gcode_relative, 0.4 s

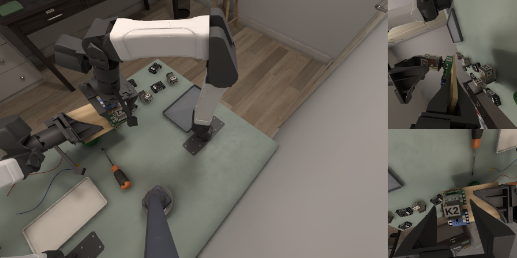R 267 -102 170, 31 18 -93, 2 98 20, 74. L 299 -22 125, -3 -98 -21, 54 16 -83, 6. Camera -116 -47 626, 32 -34 -88, -73 -68 0

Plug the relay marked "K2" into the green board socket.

T1 G91 G1 X-22.4 Y3.4 Z9.9 A-6.1 B-2.7 C-1.5 S74.4
T2 G91 G1 X-29.1 Y3.4 Z1.5 A-6.8 B9.8 C-0.2 S0.0
